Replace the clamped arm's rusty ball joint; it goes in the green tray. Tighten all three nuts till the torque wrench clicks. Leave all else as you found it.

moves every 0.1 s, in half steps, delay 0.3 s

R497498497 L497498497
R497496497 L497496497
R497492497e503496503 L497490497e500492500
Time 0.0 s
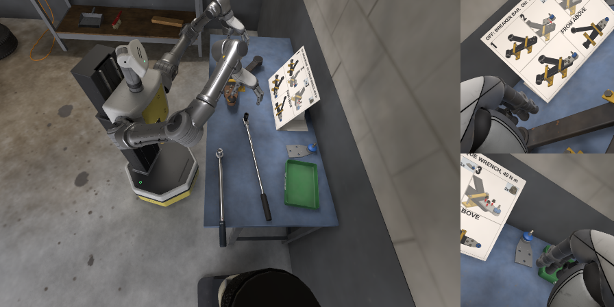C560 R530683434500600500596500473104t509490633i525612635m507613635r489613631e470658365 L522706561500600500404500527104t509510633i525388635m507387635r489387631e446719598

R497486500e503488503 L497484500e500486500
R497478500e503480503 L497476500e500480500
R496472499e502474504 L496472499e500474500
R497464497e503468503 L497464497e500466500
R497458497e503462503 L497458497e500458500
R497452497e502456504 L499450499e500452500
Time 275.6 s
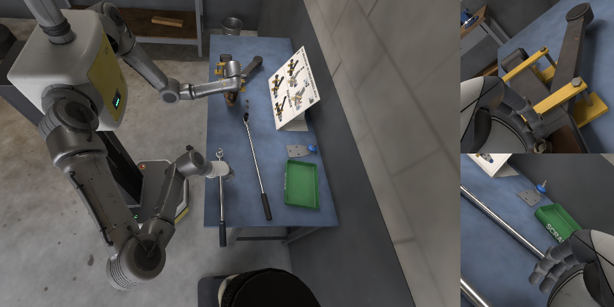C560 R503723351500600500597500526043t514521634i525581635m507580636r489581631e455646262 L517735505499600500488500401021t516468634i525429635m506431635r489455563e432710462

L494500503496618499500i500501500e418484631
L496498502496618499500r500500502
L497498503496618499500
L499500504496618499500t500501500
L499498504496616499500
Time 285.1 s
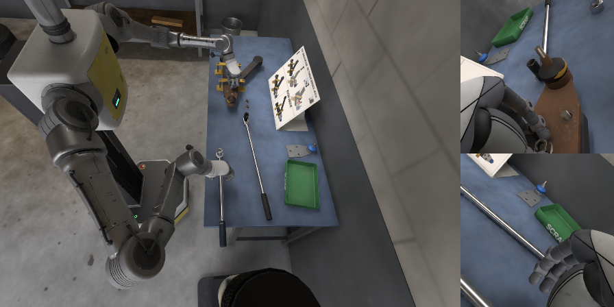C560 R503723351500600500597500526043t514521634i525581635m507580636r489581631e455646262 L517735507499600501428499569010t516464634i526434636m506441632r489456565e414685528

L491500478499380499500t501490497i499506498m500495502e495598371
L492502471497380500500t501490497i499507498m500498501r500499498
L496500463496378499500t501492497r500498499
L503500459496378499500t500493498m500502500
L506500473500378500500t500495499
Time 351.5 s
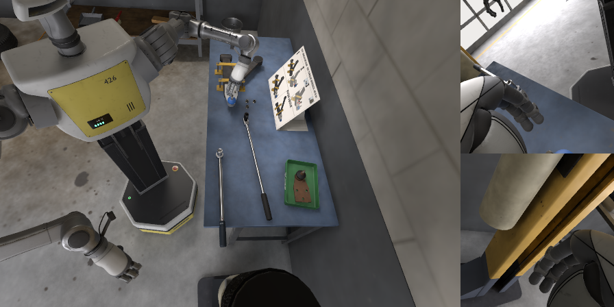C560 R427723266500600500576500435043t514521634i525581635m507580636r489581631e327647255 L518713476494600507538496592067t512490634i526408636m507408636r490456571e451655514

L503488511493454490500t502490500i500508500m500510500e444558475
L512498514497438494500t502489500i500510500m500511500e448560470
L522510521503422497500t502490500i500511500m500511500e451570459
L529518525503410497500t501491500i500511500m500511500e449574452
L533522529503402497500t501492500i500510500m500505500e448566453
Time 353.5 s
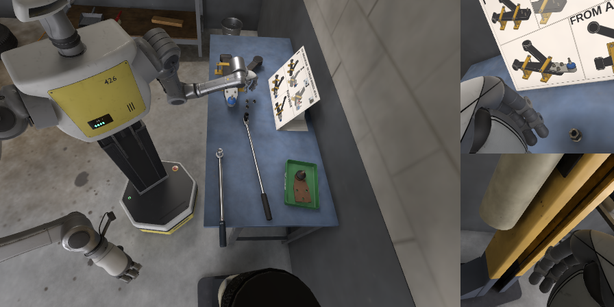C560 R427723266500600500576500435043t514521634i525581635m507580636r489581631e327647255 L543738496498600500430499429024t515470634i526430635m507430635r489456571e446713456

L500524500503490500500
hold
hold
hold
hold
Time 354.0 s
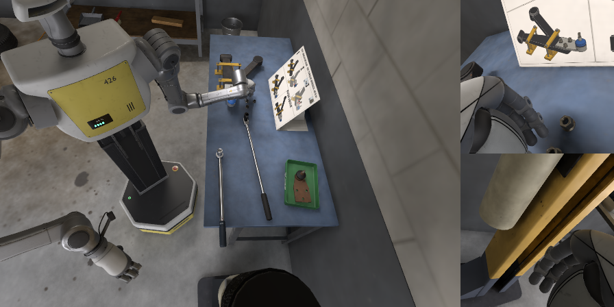C560 R427723266500600500576500435043t514521634i525581635m507580636r489581631e327647255 L543748496500600500441500419024t515470634i526430635m507430635r489456572e447716448

hold
L499500501
L500502503
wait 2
L499498501
hold
L499508501500504500500
L499526504500512500500
L499538504500514500500
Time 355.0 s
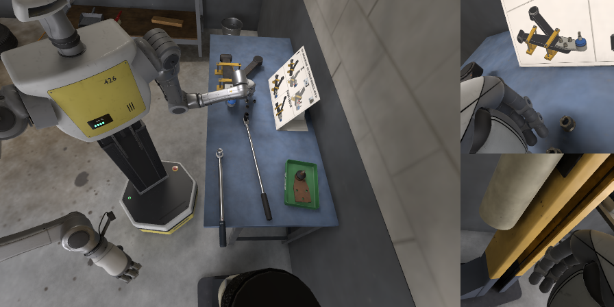C560 R427723266500600500576500435043t514521634i525581635m507580636r489581631e327647255 L544748496500600500441500419024t515470634i526430635m507430635r489456572e447716449

L499536504
L499522501
L499510501
hold
hold
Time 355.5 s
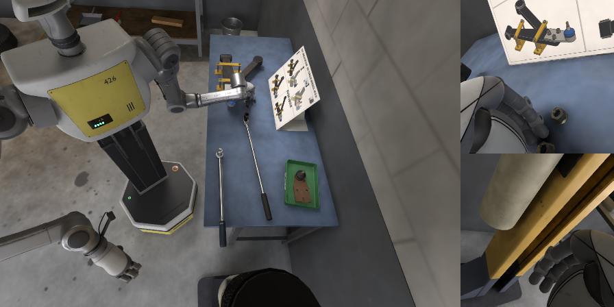C560 R427723266500600500576500435043t514521634i525581635m507580636r489581631e327647255 L544755497499600500435500424024t515470634i526430635m507430635r489456572e445715449

hold
L500502500499502499500t501496500i500503500m500503500
Lt501494500i500504500m500505500
Li500504500
L500502503500498500500t501494500i500504500m500505500
L500502503t501495500i500504500m500504500
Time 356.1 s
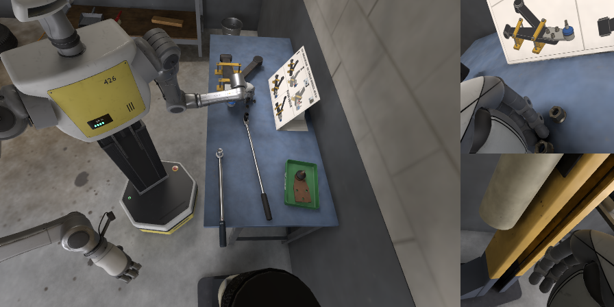C560 R427723266500600500576500435043t514521634i525581635m507580636r489581631e327647255 L544755497500600500435500424020t515468635i526432635m507432635r489456572e445715450

L500502503500500500500t501491497i499503499m500504498r500500499
Lt502481493i499507497m500507496r500500497
L499500501t502478492i498508497m500508496
L499484501t501482494m500507497r500500497
L499466501t501482493i498511496m499508496r500500497
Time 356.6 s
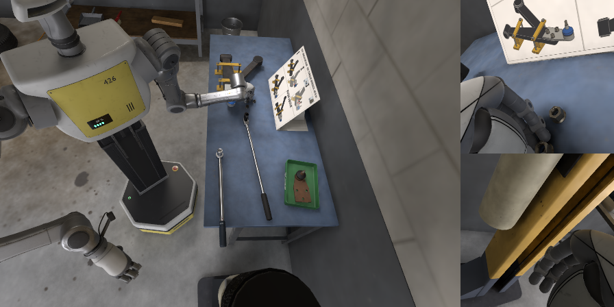C560 R427723266500600500576500435043t514521634i525581635m507580636r489581631e327647255 L544755497500600500435499424010t516463634i525435635m507437634r489456570e445715450

L499446501t501483494r500500497
L499430501t501484494i498511496r500500497
L500412503t501485494m500507497r500499497
L497404503500496500500t500484494r500499497
L489412506500484500500t500484494r500499497
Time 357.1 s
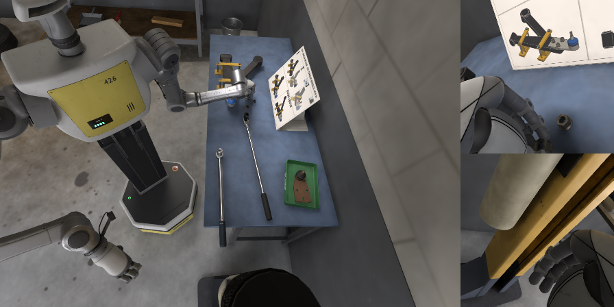C560 R427723266500600500576500435043t514521634i525581635m507580636r489581631e327647255 L544745497500600500435500424007t517460633i526435635m506438633r489456566e445715451

L479428508500468500500t500484494i498511496r500499497
L468456511499450501500t500484494e533506482
L459482511499440501500t500485494r500499498e533508471
L457496514500436503500t500484495m501506498r500499499e533510465
L457498514500436503500t500485495e539508465
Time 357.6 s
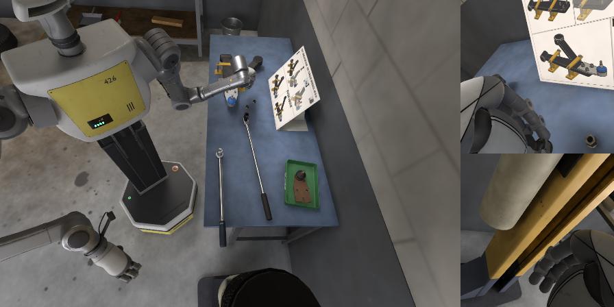C560 R427723266500600500576500435043t514521634i525581635m507580636r489581631e327647255 L540726498501600500452500412007t517460633i526435635m506438634r489455561e452715452

L457496514500434503500t499485495e540506469
L457496514500434503500t499486495i497509497m500505497e542502473
L457498514500434503500t499487495e544502473
L457498514501434501500t499489496i498508497m500504498e561502456
L459496514501436501500t499490496e580498435
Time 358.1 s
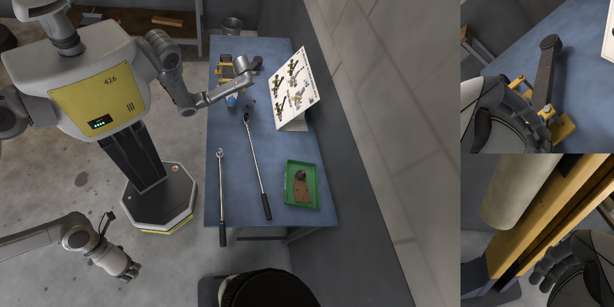C560 R427723266500600500576500435043t514521634i525581635m507580636r489581631e327646255 L529725501501600500506500400007t517460633i527435635m506438634r489454560e460716444

L461498512500440503500t498490497i498510497e589490432
L466506510500448503500t498489497i497511497m500505498e575488444
L472514507500458503500t499488496i497511496m500506497e557488457
L483522506500476503500t499487495i497511496e538492462
L492526503500490503500t499488496i498509497m500505498e526494464
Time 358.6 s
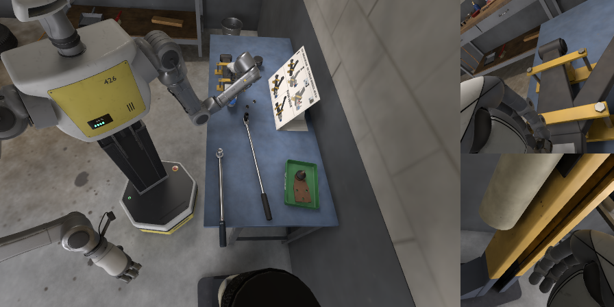C560 R427723266500600500576500435043t514521634i525581635m507580636r489581631e327647255 L519725505501600500556499417007t517460633i527435635m506438634r489454560e478715430

L497520500t498489497i498508498m500504499e512498476
Lt498490497
L499502501t498491497m501504498
Lt498493497i498507497m501503498
Lt497495499i498506498m501502499
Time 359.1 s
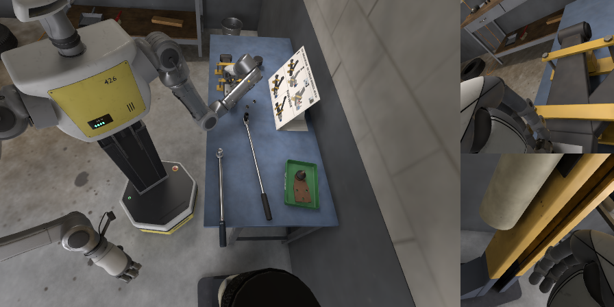C560 R427723266500600500576500435043t514521634i525581635m507580636r489581631e327647255 L517730505500600500565500424007t517460634i527435635m506438635r489454560e483714424

Lt497496499m500501499
L500504500t497494498m500502499
L501512499t497493498e507498484
L501516499t497494498e512496478
L500512500t497494498e512496478
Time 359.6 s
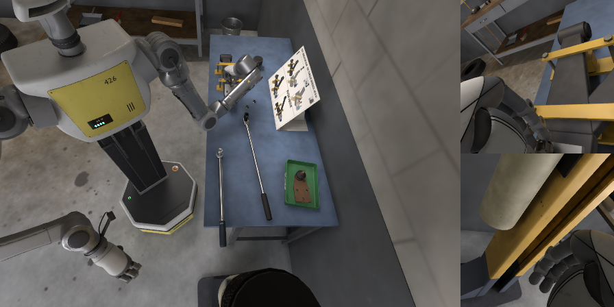C560 R427723266500600500576500435043t514521634i525581635m507580636r489581631e327647255 L517730505500600500565500424009t517462634i526436635m506437635r489454560e483714424

L499508501t497494498e511496483
Lt497494498e512496484
Lt497494498e514496485
L500504503t497493498e514496485
L499504501t497492498e512494484
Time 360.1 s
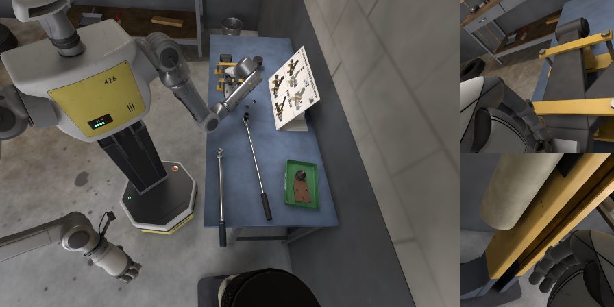C560 R427723266500600500576500435043t514521634i525581635m507580636r489581631e327646255 L517733505500600500565500424009t517462634i526436635m506438635r489454560e486713420

Lt497492498e514494483
L499502499t497492498
L500504500t497493498e514494485
Lt497494498e514494485
Lt497494498
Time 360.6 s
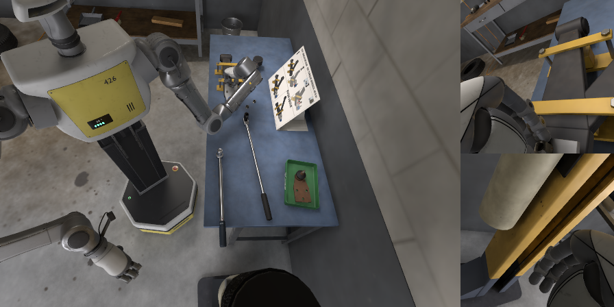C560 R427723266500600500576500435043t514521634i525581635m507580636r489581631e327647255 L517733505500600500565500424009t517462634i526436635m506437635r489454560e490712417

Lt497495498i498505498m501502499
L499502501t498495498r500500501
Lt498495498
L499502501500506500500t498492497i498506498m500503499
L500502500500518500500t498489497i498507498m500504499
L499502501501544499500t498487496i498508497m500505498
L499502501500580497500t498487496i498509497m501506498r500500499
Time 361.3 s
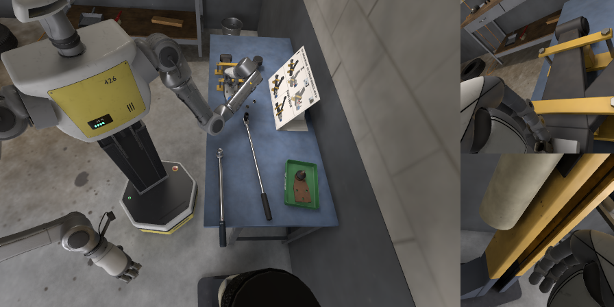C560 R427723266500600500576500435043t514521634i525581635m507580636r489581631e327647255 L517734505500600500565500424009t516462634i526436635m506437635r489454561e491711415

L499502501499608499500t498487496i498508497m501505498
L499502501499618499500t498488496e373532521
L500502503500620500500t497489496
L499502501499620499500t497489497i498507498m500504499e388516549
L499502501499620499500t497489497e422508548
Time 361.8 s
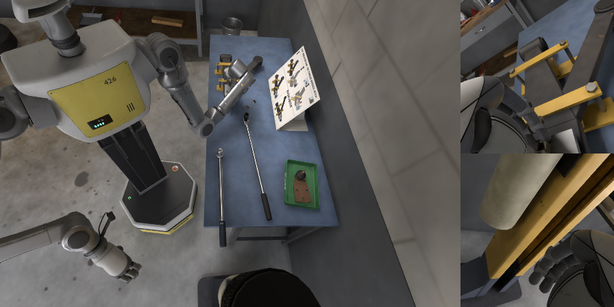C560 R427723266500600500576500435043t514521634i525581635m507580636r489581631e327647255 L517734505499600500510500400008t517462634i526436635m506437635r489454560e470718416

L500502503500620497500t497489497e428500567
L500502503500620497500t497490497
L500502503499618499500t497490497i499506498m501503499e413480621
L500502503496618499500t497491497i499505498m501502499
L500502503496620499500t497492497i499504498
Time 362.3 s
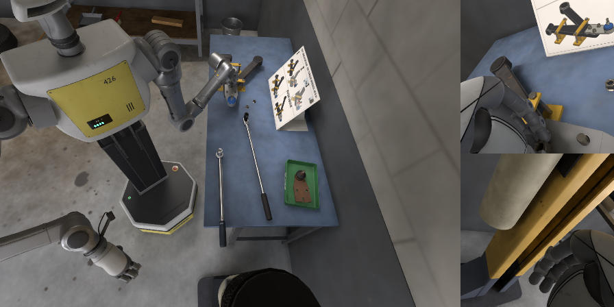C560 R427723266500600500576500435043t514521634i525581635m507580636r489581631e327647255 L517734505499600501419500442008t516462634i525437635m506438635r489454560e447719433

L500502503496620499500t497493498m501501500
L500500503499620499500t497492498
L501500501499620499500t497489496i498505498m501502499e487414645
L501500501497618500500t498488496i498506498m500503499e492390654
L500500503497618500500t498488496m500502499e513376650
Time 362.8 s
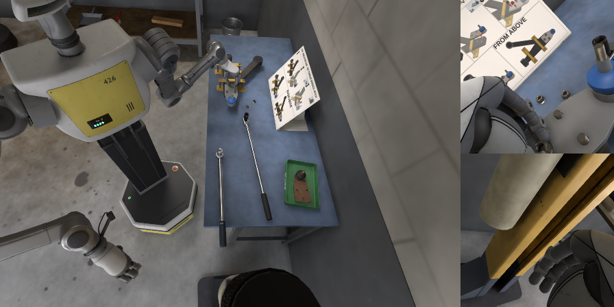C560 R427723266500600500576500435043t514521634i525581635m507580636r489581631e327647255 L517734506499600501409499541009t516463634i526437634m506438634r489454560e435707467

L499500501496618499500t498487496m500503499e542378625
L500500500497618500500t498486496i498508498m500504499e565386603
L500500500499618501500t498486495e578388584
L500500500499592501500t497486495e567418555
L499500501499548501500t497487496i499507498
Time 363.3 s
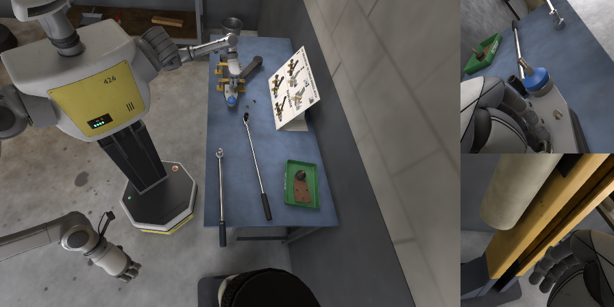C560 R427723266500600500576500435043t514521634i525581635m507580636r489581631e327646255 L517734506501600501490499600009t516462634i526437635m506438634r489454560e441678501

Lt497489496m501503498
L497500500500502500500t497490497
Lt496490497i498506498m501503499
Lt498495499i499503499m500502500
L497500500500498500500t500499500i500499500m499500500
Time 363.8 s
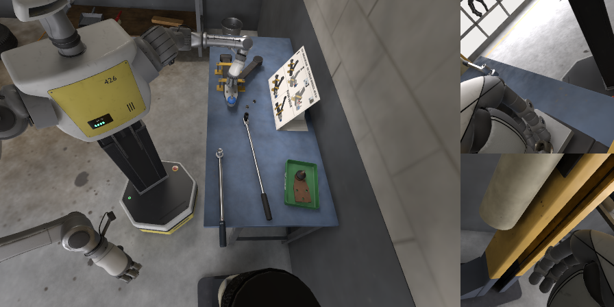C560 R427723266500600500576500435043t514521634i525581635m507580636r489581631e327647255 L517734506500600500541500591009t516462634i526437635m506438635r489454560e450668508

L497500500500492500500t500500499
L499500501500484500500t500500499i500499500m500499500
L497500500500458500500t500501500i500499500m500498500
L496500502500420500500t500501500i500499500
L496500502500394500500t499505500i500495500m500494500r500500501
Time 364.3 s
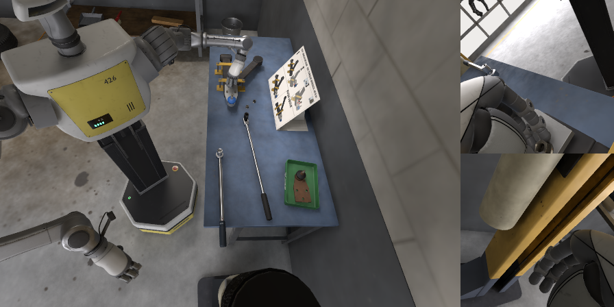C560 R427723266500600500576500435043t514521634i525581635m507580636r489581631e327647255 L517734506500600500538500592011t516464634i526435635m505438635r489454560e449668507

L494498503500382497500t499506500i499495500m501494501r500502505
L496498502500380497500t499505500r500503507
L494498500500380497500t500501500m501497500r500503507
L496498499500382497500r500501506e408560419
L499500499501382499500r500500504
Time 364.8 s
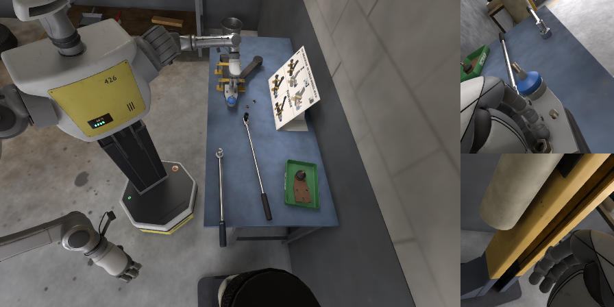C560 R427723267500600500576500435043t514521634i525581635m507580636r489581631e327647255 L517734506499600500462499592022t515469634i526430635m506431635r489455563e428676500

L500500497501382499500e453586384
L500500494500382497500r500500502
L500502486500380497500t501493499i500501500r500500501e515606355
L499502475499378499500t501492499e533592372
L502502463496376499500t501492499e537564411
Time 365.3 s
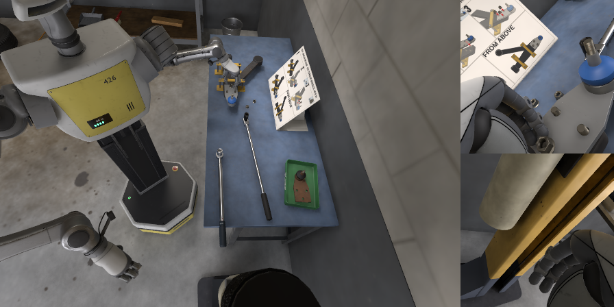C560 R427722267500600500576500435043t514521634i525581635m507580636r489581631e327646255 L516734508499600501401499514030t514475635i525429636m507429635r489457570e413694477

L510502457496376496500e556552432
L508500480500378500500t500499500i501505499e590556431
L508502491500382500500t500502500i501508498e621556424
L504502498499382501500i501509498e645548422
L501502501500380503500t500502500i500508498
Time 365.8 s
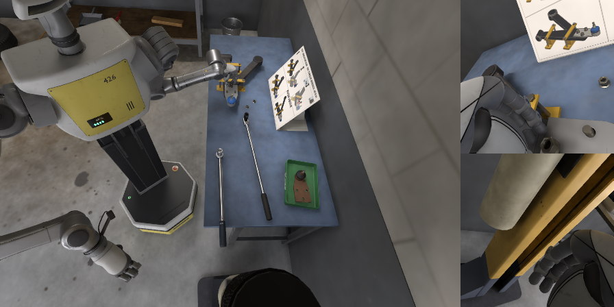C560 R427723266500600500576500435043t514521634i525581635m507580636r489581631e327647255 L516734506501600500438500421024t516466634i525423637m507429635r489457571e425710454

L501500501500380503500t500501500i500503499e665518436
L501496501502380504500i500499500e687500424
L500498497502406504500i500497501m500502500e663488429
L501500493500450506500
Lm499508498
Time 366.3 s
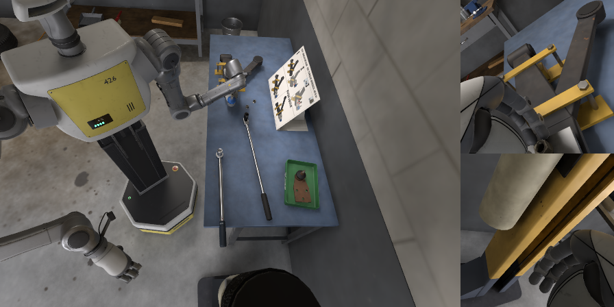C560 R427723266500600500576500435043t514521634i525581635m507580636r489581631e327647255 L517734506502600500537499407023t515469634i526433634m507427636r489457571e463718436

Lm498512497
Lm498513496
Lt500498500i500503500m498506497
Lt500497500i500505500m498505498e511498486
L498500496499500499500
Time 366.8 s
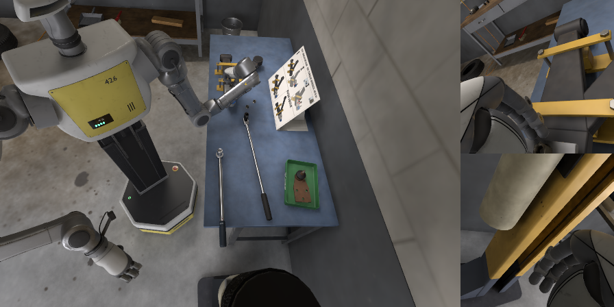C560 R427723267500600500576500435043t514521634i525581635m507580636r489581631e327647255 L517734506500600501564500423027t515469634i526430635m508422637r489457571e474716431

L496500496499502499500t500497500i500505500m499504498
L496500496500506500500t500497500
L497500497499514501500i500503500m499504498
L499500499499540501500t500501500i500501500m499503499
L497500500499578499500t501489496i499507497m499509497r500500499
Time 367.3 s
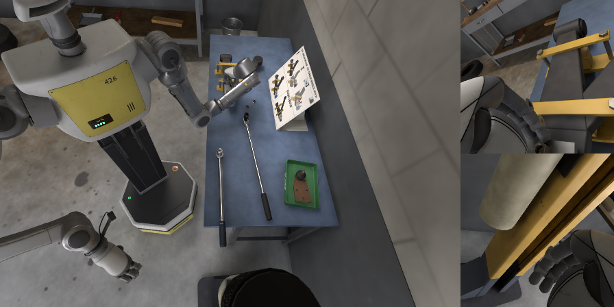C560 R427723266500600500576500435043t514521634i525581635m507580636r489581631e327647255 L517734506500600501563500422021t516466634i526436635m508420637r489457571e475716429

L494500500499606499500t502477491i497513495m499514496r500500497
L494498500499618499500t504468486i496518493m499516494
L494498503501620499500t503470487r500500497e338488570
L496496504500620497500t503470487i497524491m500506498r500500497e307456632
L497498503499618499500t503469486i498527489m500504499r500500497e307418667
